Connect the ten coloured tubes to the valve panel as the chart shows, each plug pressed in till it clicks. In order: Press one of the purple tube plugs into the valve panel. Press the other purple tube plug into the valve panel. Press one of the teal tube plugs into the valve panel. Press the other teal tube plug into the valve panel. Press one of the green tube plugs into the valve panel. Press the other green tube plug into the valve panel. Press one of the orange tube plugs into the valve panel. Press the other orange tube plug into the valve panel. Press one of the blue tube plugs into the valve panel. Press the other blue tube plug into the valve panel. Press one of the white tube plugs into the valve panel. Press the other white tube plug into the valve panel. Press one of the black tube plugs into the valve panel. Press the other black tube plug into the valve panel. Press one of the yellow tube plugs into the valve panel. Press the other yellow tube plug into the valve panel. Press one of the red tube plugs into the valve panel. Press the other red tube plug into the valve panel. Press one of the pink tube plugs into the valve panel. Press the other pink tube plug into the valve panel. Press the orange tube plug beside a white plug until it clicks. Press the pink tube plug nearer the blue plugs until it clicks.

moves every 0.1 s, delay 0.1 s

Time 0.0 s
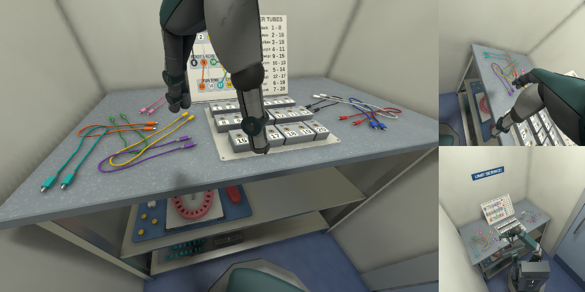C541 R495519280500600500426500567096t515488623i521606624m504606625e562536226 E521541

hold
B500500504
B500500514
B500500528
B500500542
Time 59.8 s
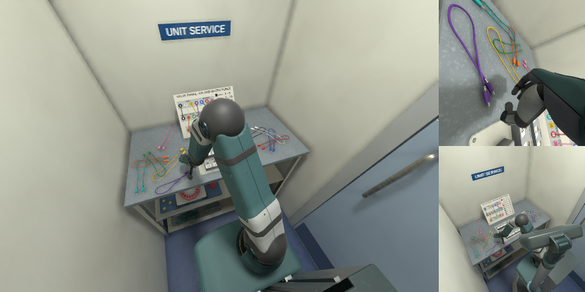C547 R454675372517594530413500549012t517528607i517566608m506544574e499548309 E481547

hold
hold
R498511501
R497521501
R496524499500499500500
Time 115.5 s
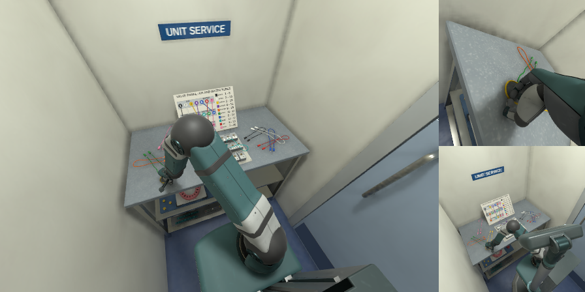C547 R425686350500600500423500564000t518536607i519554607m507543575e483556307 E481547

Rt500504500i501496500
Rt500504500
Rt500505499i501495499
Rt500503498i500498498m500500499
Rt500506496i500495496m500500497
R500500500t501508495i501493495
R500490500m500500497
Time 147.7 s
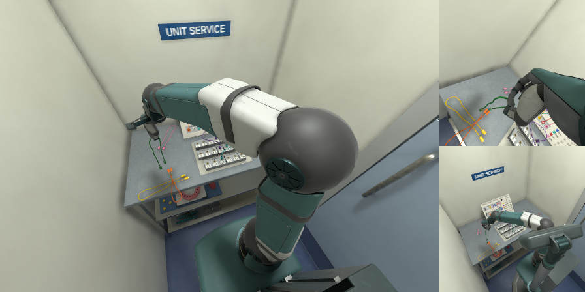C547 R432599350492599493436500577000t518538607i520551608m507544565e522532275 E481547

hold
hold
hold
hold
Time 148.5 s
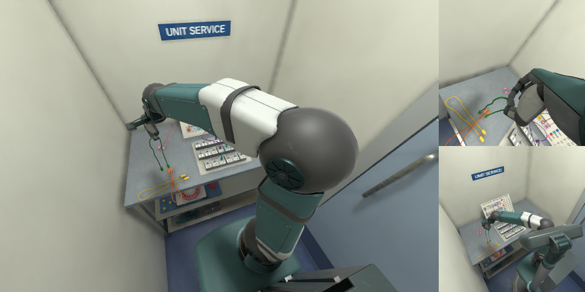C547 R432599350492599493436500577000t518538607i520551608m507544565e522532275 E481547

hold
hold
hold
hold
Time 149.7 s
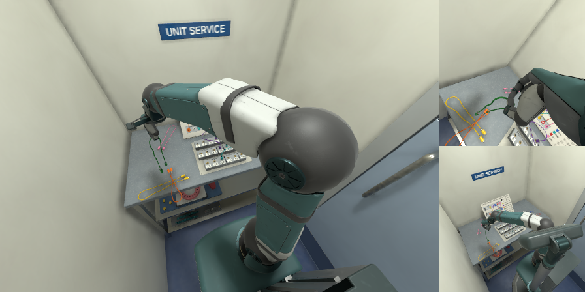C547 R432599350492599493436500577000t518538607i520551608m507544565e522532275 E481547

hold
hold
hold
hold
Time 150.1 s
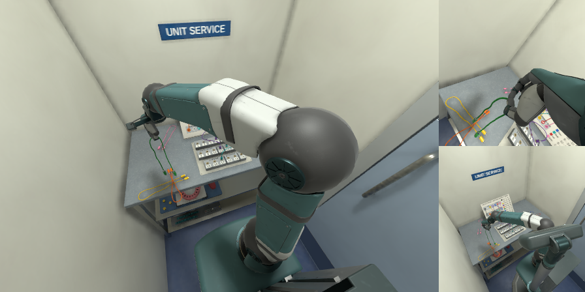C547 R432599350492599493436500577000t518538607i520551608m507544565e522532275 E481547

hold
hold
hold
hold
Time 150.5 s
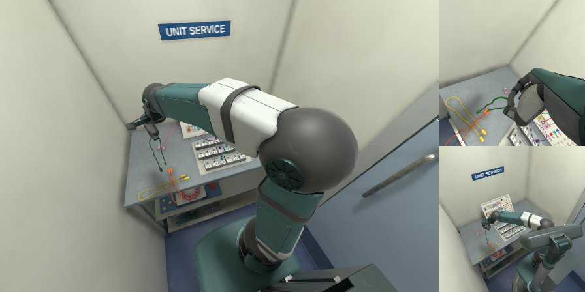C547 R432599350492599493436500577000t518538607i520551608m507544565e522532275 E481547

hold
hold
hold
hold
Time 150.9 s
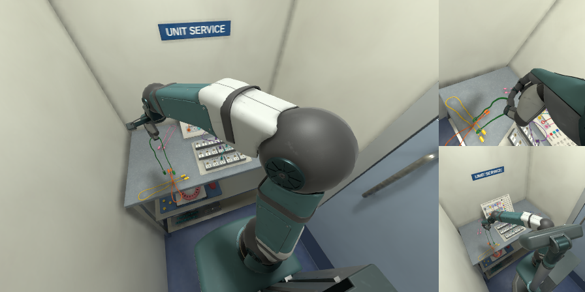C547 R432599350492599493436500577000t518538607i520551608m507544565e522532275 E481547

hold
hold
hold
hold
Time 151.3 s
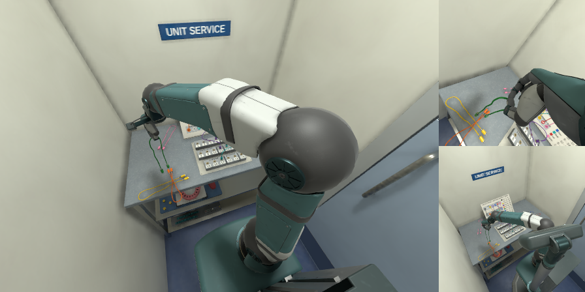C547 R432599350492599493436500577000t518538607i520551608m507544565e522532275 E481547

hold
hold
hold
hold
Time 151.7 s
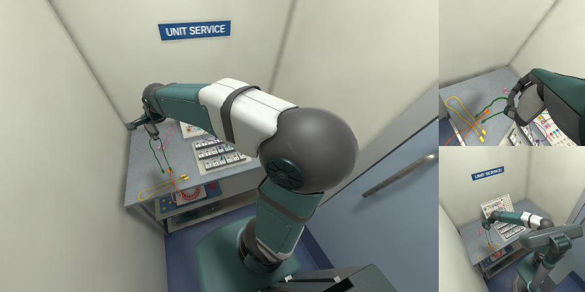C547 R432599350492599493436500577000t518538607i520551608m507544565e522532275 E481547

hold
hold
hold
hold
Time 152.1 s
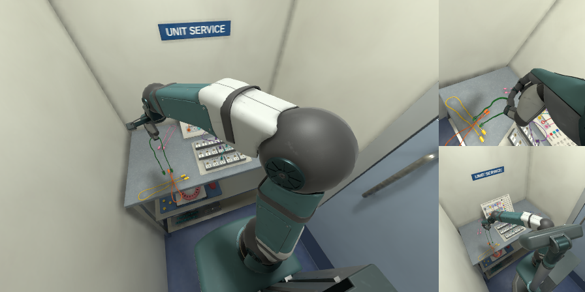C547 R432599350492599493436500577000t518538607i520551608m507544565e522532275 E481547

hold
hold
hold
hold
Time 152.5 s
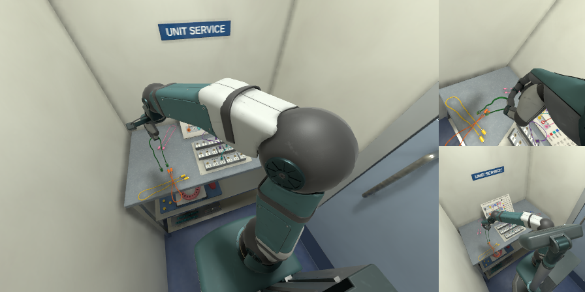C547 R432599350492599493436500577000t518538607i520551608m507544565e522532275 E481547

hold
hold
hold
hold
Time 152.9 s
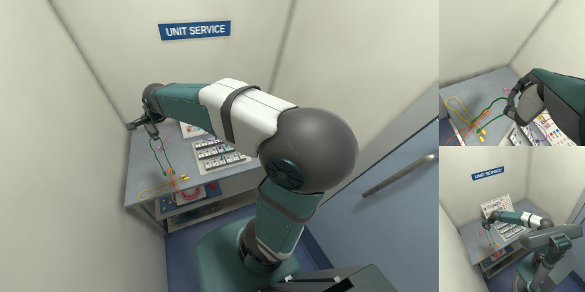C547 R432599350492599493436500577000t518538607i520551608m507544565e522532275 E481547

hold
hold
hold
hold
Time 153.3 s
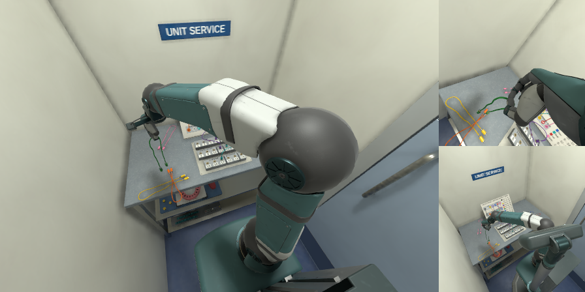C547 R432599350492599493436500577000t518538607i520551608m507544565e522532275 E481547

hold
hold
hold
hold
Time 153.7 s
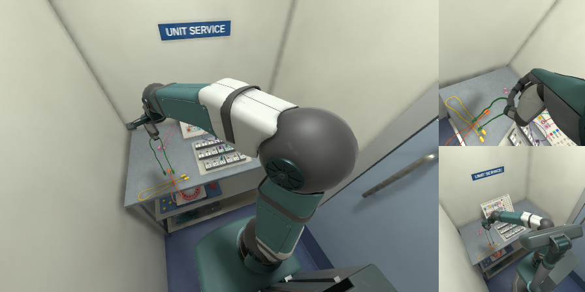C547 R432599350492599493436500577000t518538607i520551608m507544565e522532275 E481547

hold
hold
hold
hold
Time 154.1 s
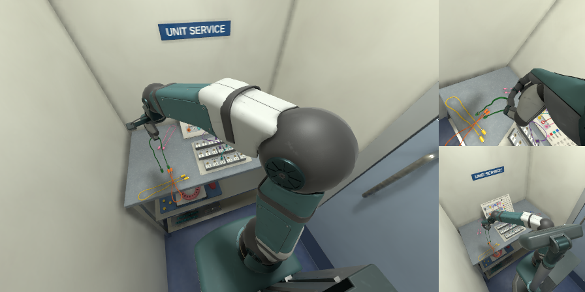C547 R432599350492599493436500577000t518538607i520551608m507544565e522532275 E481547

hold
hold
hold
hold
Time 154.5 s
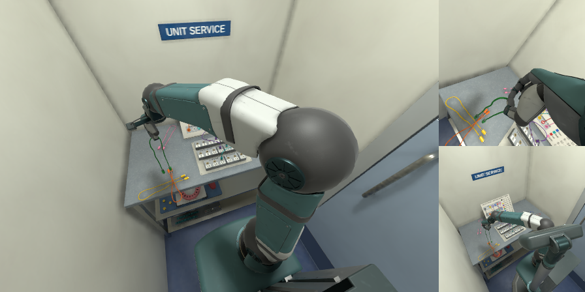C547 R432599350492599493436500577000t518538607i520551608m507544565e522532275 E481547

hold
hold
hold
hold
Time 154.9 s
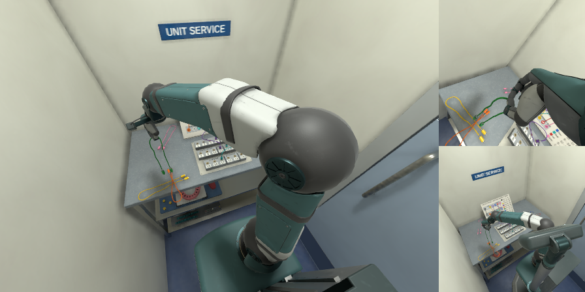C547 R432599350492599493436500577000t518538607i520551608m507544565e522532275 E481547

hold
hold
hold
hold
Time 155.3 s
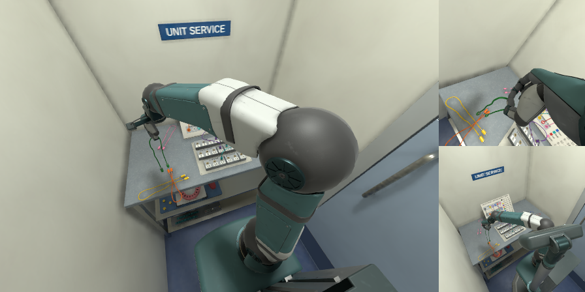C547 R432599350492599493436500577000t518538607i520551608m507544565e522532275 E481547

hold
hold
hold
hold
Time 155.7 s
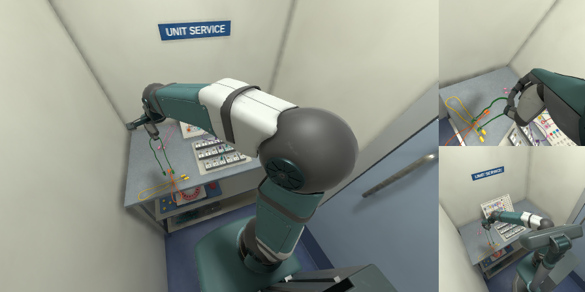C547 R432599350492599493436500577000t518538607i520551608m507544565e522532275 E481547

hold
hold
hold
hold
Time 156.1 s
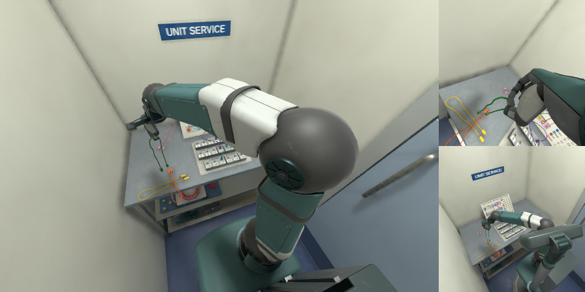C547 R432599350492599493436500577000t518538607i520551608m507544565e522532275 E481547

hold
hold
hold
hold
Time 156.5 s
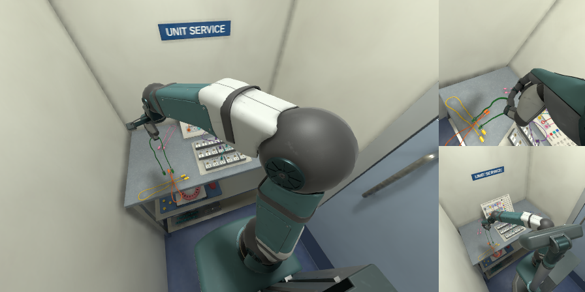C547 R432599350492599493436500577000t518538607i520551608m507544565e522532275 E481547

hold
hold
hold
hold
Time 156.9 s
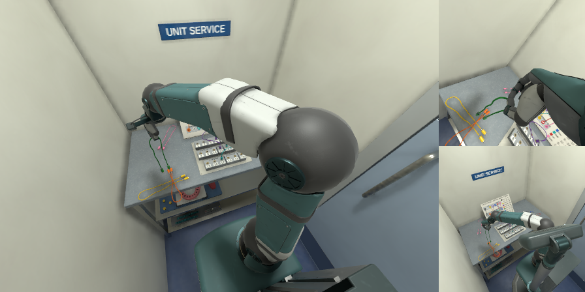C547 R432599350492599493436500577000t518538607i520551608m507544565e522532275 E481547

hold
hold
hold
hold
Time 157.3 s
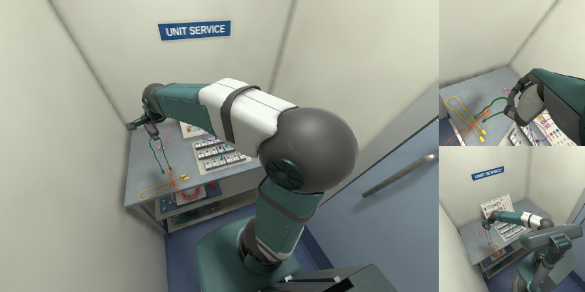C547 R432599350492599493436500577000t518538607i520551608m507544565e522532275 E481547

hold
hold
hold
hold
